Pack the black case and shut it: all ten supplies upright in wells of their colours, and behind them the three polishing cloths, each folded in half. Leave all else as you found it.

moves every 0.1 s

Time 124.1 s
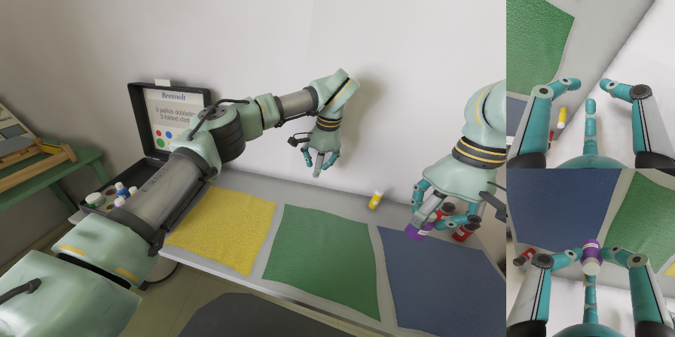C537 R592582316501600499416501555031t500478646i521512646m480511646e629531257 L551589371505599513434493575034t500524646i522487647m479488646e485542335 E520536

B501460500
R506500497501500501500 B501450500
B501443500
B501439501
B501440501
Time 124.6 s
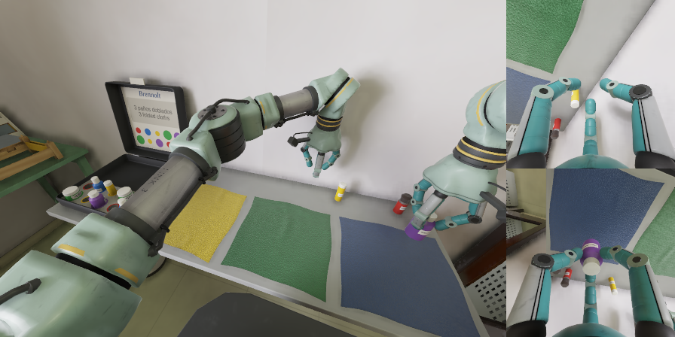C537 R596581313500600500416500554031t500478646i521512646m480511646e630530256 L554588369504599514433493574034t500525646i522487647m479488646e485541332 E520536

B501445500
B501453500
B501463500
B501476500
hold
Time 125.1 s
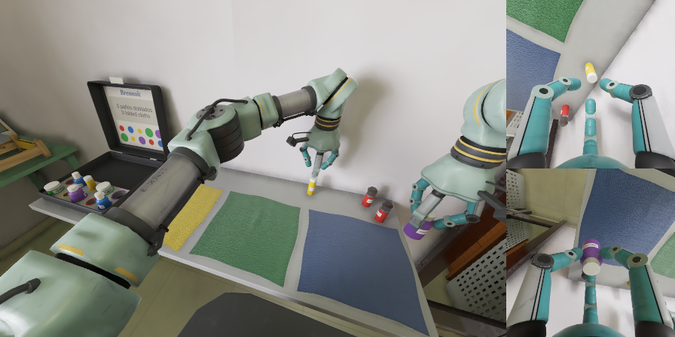C536 R593582317499600500416500554031t500478646i521512646m480511646e629531259 L551589372504599514433492574034t500525646i522487647m479488646e483542335 E520536

hold
hold
hold
hold
hold
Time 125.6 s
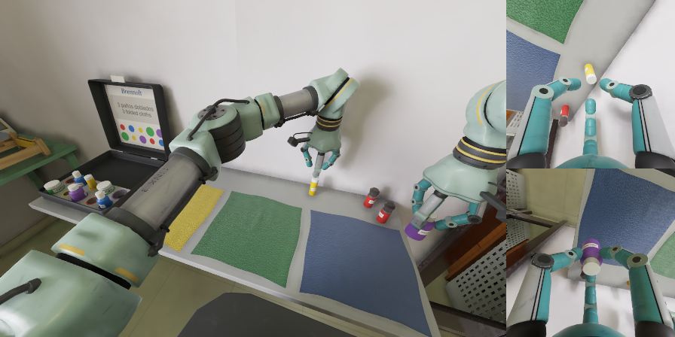C536 R591581316500600500416500555031t500478646i521512646m480511646e628529257 L550587371505599514434493575034t500525646i522487647m479488646e483541334 E520536

hold
hold
hold
hold
hold
